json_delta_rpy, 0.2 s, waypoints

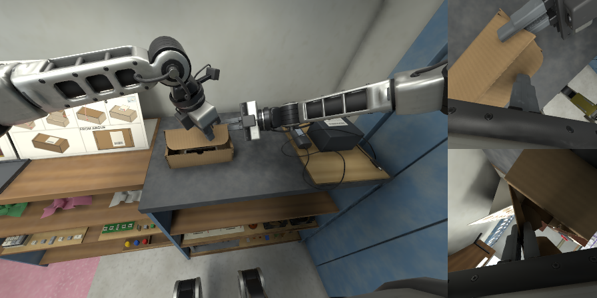R 513 -50 927, 23 93 -28, -66 -6 -75, 6. L 449 -13 949, 16 -27 -95, -85 -53 0, 0. Base. Camera 119 -10 1233, 69 -9 -72, -13 -99 0

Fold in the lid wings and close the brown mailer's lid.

{"right": {"position": {"x": -4.7, "y": 0.5, "z": -2.9}, "rotation": {"roll": 0.9, "pitch": -3.1, "yaw": 0.4}, "grip": 0.00}, "left": {"position": {"x": 4.7, "y": 1.3, "z": -14.1}, "rotation": {"roll": 0.3, "pitch": -0.1, "yaw": 0.5}}, "base": {"forward": -0.1, "left": 0.0, "turn_left": 0.0}}
